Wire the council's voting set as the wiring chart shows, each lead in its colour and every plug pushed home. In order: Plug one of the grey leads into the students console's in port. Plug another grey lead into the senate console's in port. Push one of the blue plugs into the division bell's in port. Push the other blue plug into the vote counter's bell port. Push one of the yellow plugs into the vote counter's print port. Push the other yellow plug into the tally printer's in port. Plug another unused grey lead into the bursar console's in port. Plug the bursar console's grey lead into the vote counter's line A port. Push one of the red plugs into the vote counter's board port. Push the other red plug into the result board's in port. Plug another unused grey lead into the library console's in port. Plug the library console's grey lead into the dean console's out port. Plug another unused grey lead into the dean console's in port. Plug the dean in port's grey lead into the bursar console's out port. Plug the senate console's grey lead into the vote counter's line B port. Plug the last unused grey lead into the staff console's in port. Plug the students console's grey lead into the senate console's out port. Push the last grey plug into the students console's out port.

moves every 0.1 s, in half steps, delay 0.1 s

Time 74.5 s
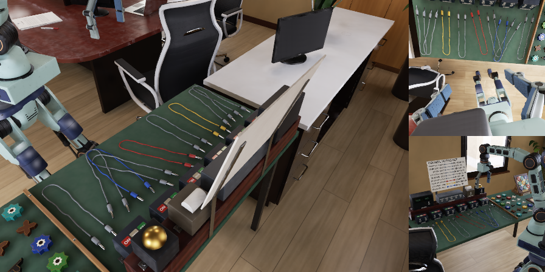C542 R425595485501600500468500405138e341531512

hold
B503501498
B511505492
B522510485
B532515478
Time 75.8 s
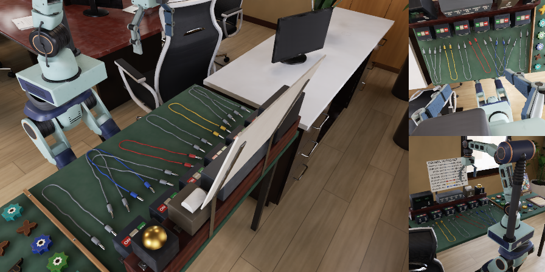C542 R467595459501600500447500415138e388531505

B542519471
B534516477
B524511483
B514506490
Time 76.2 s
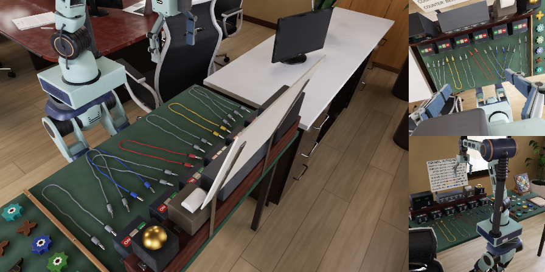C542 R482595447501600500439500420138e411532498

hold
hold
hold
hold
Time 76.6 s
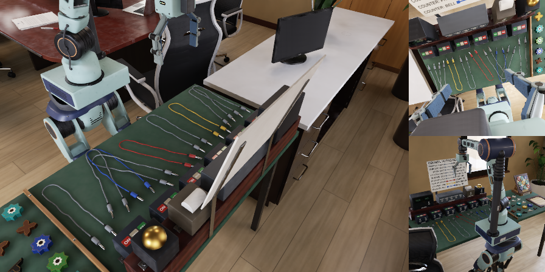C542 R482595446501600500439500421138e412532497

hold
hold
R491520486500502500460
R483544472500502500460
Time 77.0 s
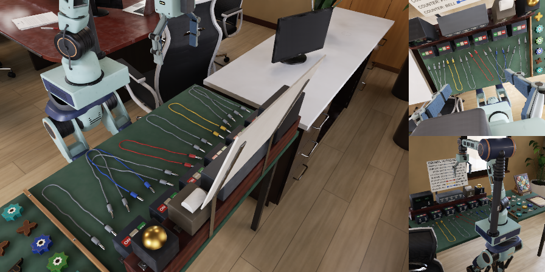C542 R482596445501600499439500421138e412531498

R474566458499506499460
R468578452497510497460
R463582450496514496460
R461584448494516497460
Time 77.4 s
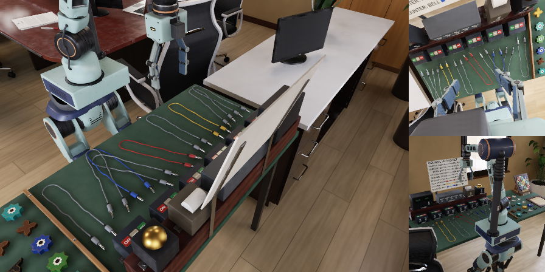C542 R476611436502600499434500425092e411531496

R461582448493518496460
R463584450493520496460
R461584451493520496466
R460584450493520496500
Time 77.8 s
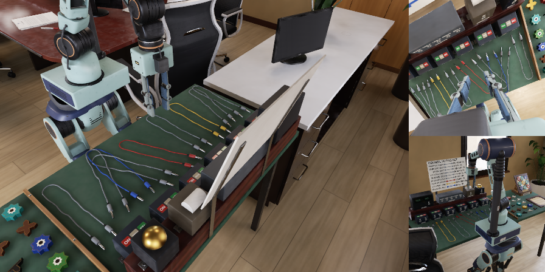C542 R468630425504600494424499435034e412532493

R460584450494520494500
R460584450494520494500
R461584451494520497500
R460582452494518497500
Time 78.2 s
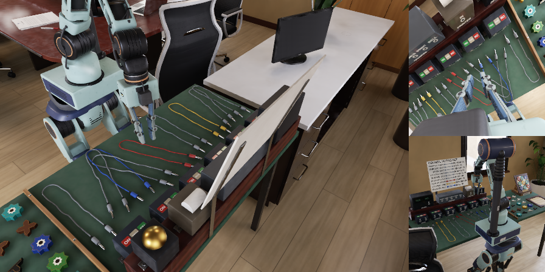C542 R459649413506599489415500447021e416535487

R458582451494516497500
R457584452496516496500
R458584454496512496500
R458580454496510499500
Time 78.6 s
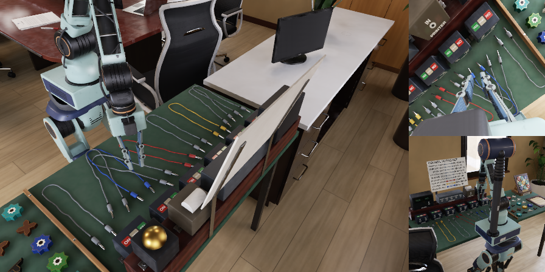C542 R450667403507599486409500458021e422541477

R464570459e513536446
R470562465499502499500e506534448
R476546471e499526458
R483532480e498518470
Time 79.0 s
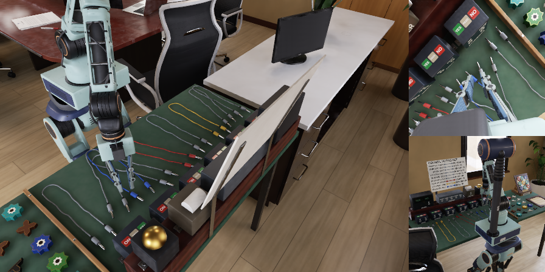C542 R442682394506599484408500462021e425549465

R491516492
hold
hold
hold
hold
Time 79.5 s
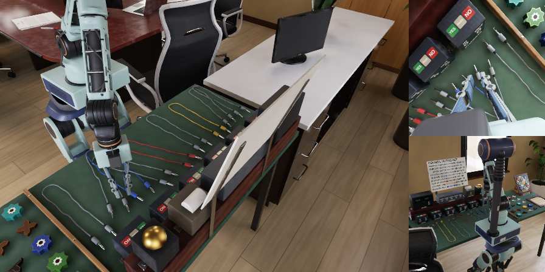C542 R440685392507598484408500462021e425551460

R496514507500494500500
R492528514499488499500
R492540514499486499500
R494544511499484499500
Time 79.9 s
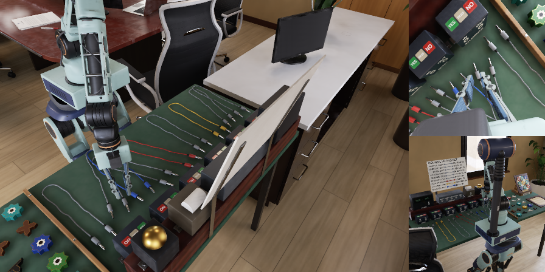C542 R439689394508598484410500456021e423552459

R496548507
R499542501
R500528500
R500512500
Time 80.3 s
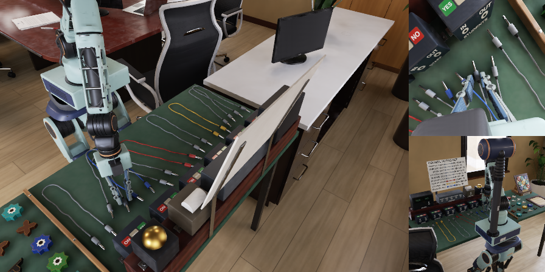C542 R439699395509598484413500451021e422556452

hold
hold
R500500500500498500479
hold
R500500500500500500500
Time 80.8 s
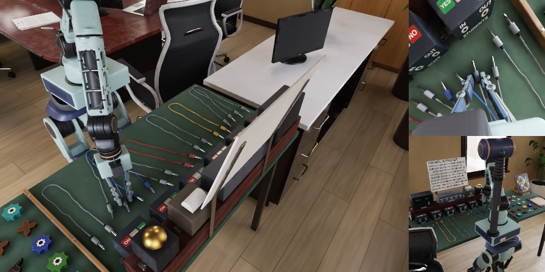C542 R439700395509598484413500451021e422557451

hold
hold
hold
hold
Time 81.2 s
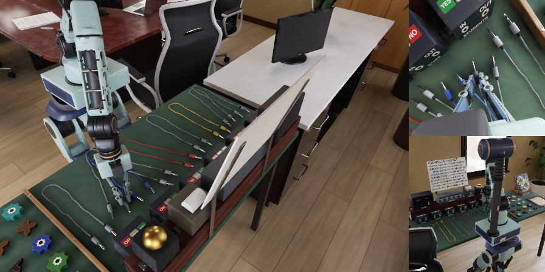C542 R439700395509598484413500451013e422557451

hold
R498478493500492500500
R496458487500482500500
R490454482500476500500
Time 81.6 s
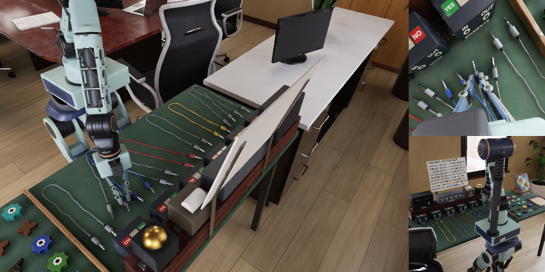C542 R438697394510598484415500447012e421556452

R486464475500470500500
R484482465500466500500
R485500458500468500500
R501514456500476500500
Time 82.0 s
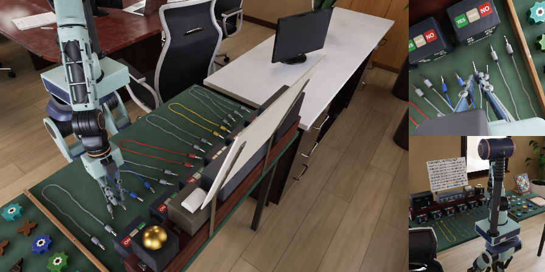C542 R435691388513598487430500429012e414553451

R515518456500484500500
R524514467499492499500
R521504479
R514500489
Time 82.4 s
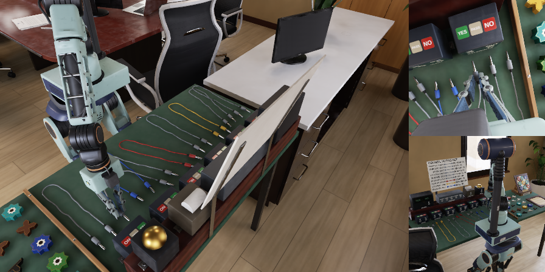C542 R438694380514598488438500422012e413559444

R510500493
hold
hold
hold
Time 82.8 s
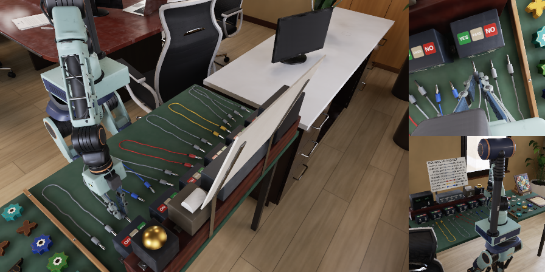C542 R440694378514598488438499422012e414560443

hold
R503498494500500503500
R507498490
R514500489
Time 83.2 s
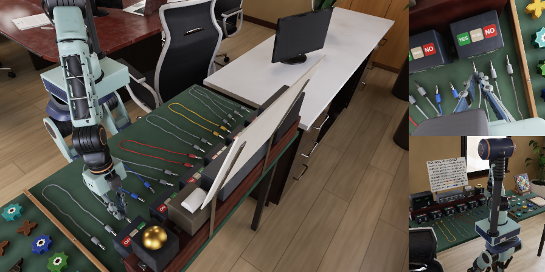C542 R441693377513598488438499422012e415561443

R518500487
R524500481
R529500478
R532500476
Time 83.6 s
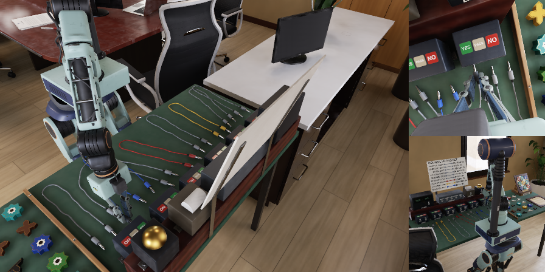C542 R444693374513598488438499422012e417563443

R535502473
R532500476
R520500486
R510500493
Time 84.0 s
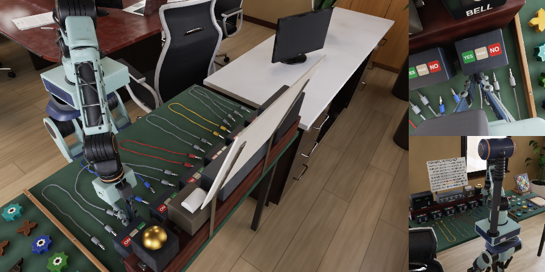C542 R448693372512599490438499422012e420567441

R504500499
R503500500
hold
hold
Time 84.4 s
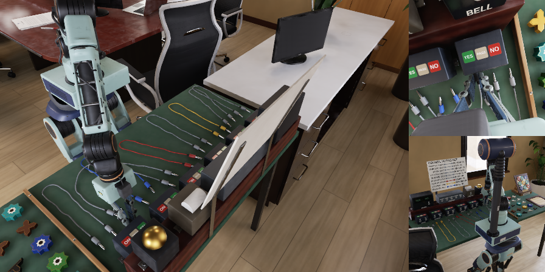C542 R448693372513598488438499422012e420566442

R500498500
R499500501499500499510
hold
hold
R499500501
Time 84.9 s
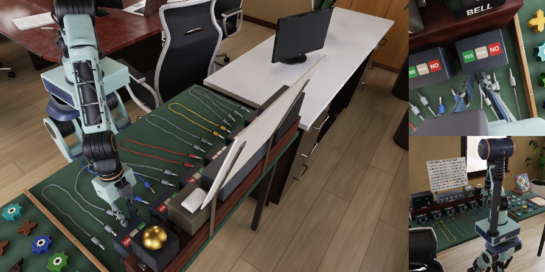C542 R448693372513598488438499422023e419565442

R499496501
R497480503e502488510
R496464507e500478520
R510456527500496500500e500466531
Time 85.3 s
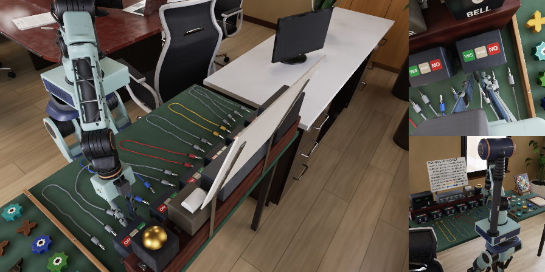C542 R447691372513598487438498422023e419564443

R523458551500492500500e503460540
R535468570501488501500
R539482580501484501500
R545494583501480501500
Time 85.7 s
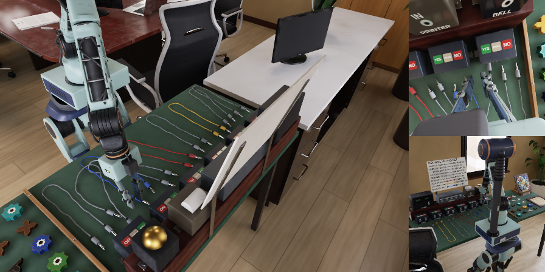C542 R453683385514598488443498418023e420556451

R546500584503478500500
R546506581501480499500
R543510576500484500500
R540512567501488501500
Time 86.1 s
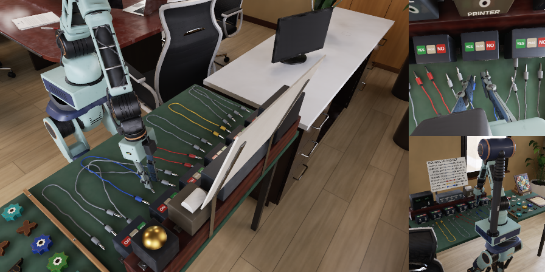C542 R463683403516598491457499410023e422550459

R535512556
R525510541500498500500
R517506528
R509502511
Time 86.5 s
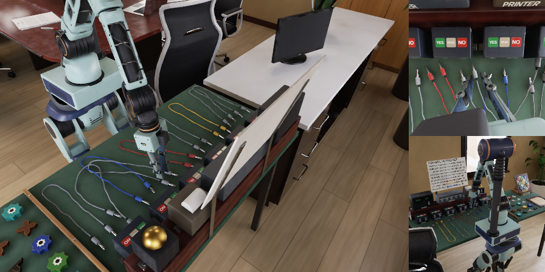C542 R470686414516598491461498408023e426549464

hold
R500500500
hold
R499502501
R496514501501502499500
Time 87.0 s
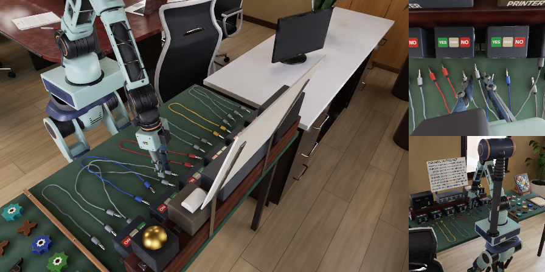C542 R471686415516598492461498408023e427549465

R494528503501504499500
R493540504501504499500
R493548504500504500500
R496548501500504500500
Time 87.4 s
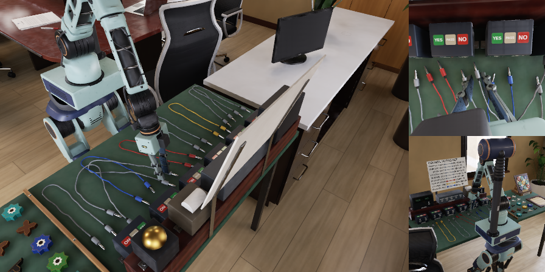C542 R469693416516598492458500409023e428553461

R501542501
R501526501
R500512500
hold
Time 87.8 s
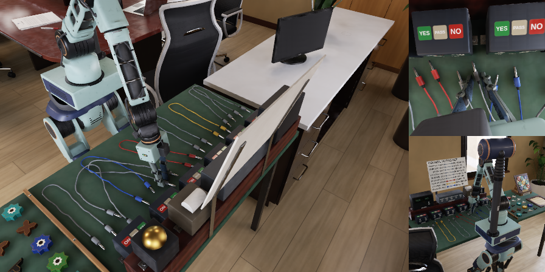C542 R470700416516598492457500410022e430557457

hold
R499502499500500500477
hold
hold
